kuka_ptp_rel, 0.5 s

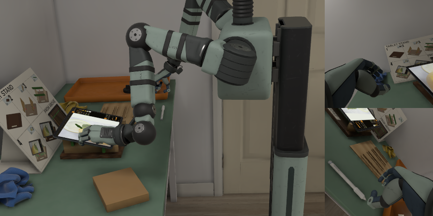R joints 139 39 -27 120 -23 14 -57, 422 -380 79, 0 1 -100, 99 15 0, 17, tips 14 18 90, 14 58 92, 5 37 62, -9 33 55. L joints 108 -16 -21 125 26 96 89, 515 242 150, 65 -46 -61, -76 -42 -50, 33, tips 13 -16 104, 18 -61 105, 3 -62 105, -11 -62 102. Torso joints 749. Base. Camera 47 1297 688, 20 -91 -37, -98 -19 -6

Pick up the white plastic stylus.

R: PTP_REL {A1 -0.07, A2 -0.02, A3 0.11, A4 -0.01, A5 0.06, A6 0.04, A7 0.07}
R: GRIP(8.0)
R: SET_thumb({thumb_x 0.0, thumb_y 3.9, thumb_z -1.1})
R: SET_index({index_x 0.2, index_y -4.2, index_z -1.5})
R: SET_middle({middle_x 0.2, middle_y -0.1, middle_z -0.9})
R: SET_ring({ring_x 0.1, ring_y 0.7, ring_z -1.2})
L: PTP_REL {A1 -0.04, A2 -0.02, A3 -0.05, A4 -0.05, A5 0.00, A6 -0.03, A7 0.03}
L: GRIP(32.6)
